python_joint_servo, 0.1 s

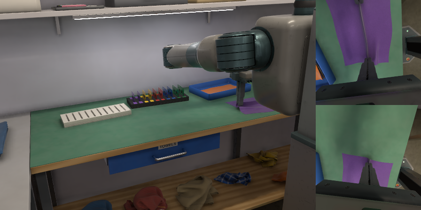R joints 75 61 -86 129 -102 87 -20, 457 -302 28, 0 0 -100, -100 3 0, 2. L joints 80 4 -92 105 79 -91 9, 465 -101 28, 0 0 -100, -100 4 0, 2. Torso joints 656. Base. Camera -659 789 534, 87 -35 -34, -39 -92 -4
right.servo_j([1.306, 1.068, -1.506, 2.255, -1.781, 1.525, -0.348])
right.gripper.move(0.002)
left.servo_j([1.388, 0.069, -1.599, 1.828, 1.379, -1.580, 0.155])
left.gripper.move(0.002)
torso.move(0.656)
base.move(0.000, 0.000, 0.000)

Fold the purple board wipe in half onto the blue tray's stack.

right.servo_j([1.349, 1.071, -1.478, 2.267, -1.723, 1.565, -0.344])
right.gripper.move(0.004)
left.servo_j([1.421, 0.066, -1.567, 1.839, 1.421, -1.609, 0.162])
left.gripper.move(0.005)
